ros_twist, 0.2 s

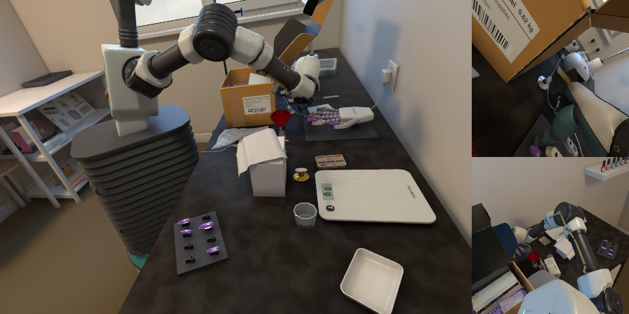R 578 -369 771, 20 -6 -98, 39 92 2, 62, tips 15 -6 125, 15 100 126, 6 44 74, -10 40 66, -21 39 60. Base. Camera -5 -1057 1195, 31 78 -55, 87 -46 -16

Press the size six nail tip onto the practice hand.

twist: {linear: {x: -0.016, y: -0.006, z: 0.001}, angular: {x: 0.00, y: 0.00, z: 0.00}}
gripper: {position: 0.062}
thumb: {thumb_x: 0.000, thumb_y: 0.000, thumb_z: 0.000}
index: {index_x: 0.000, index_y: 0.000, index_z: 0.000}
middle: {middle_x: 0.000, middle_y: 0.000, middle_z: 0.000}
ring: {ring_x: 0.000, ring_y: 0.000, ring_z: 0.000}
little: {little_x: 0.000, little_y: 0.000, little_z: 0.000}
cmd_vel: {linear: {x: 0.000, y: 0.000}, angular: {z: 0.00}}
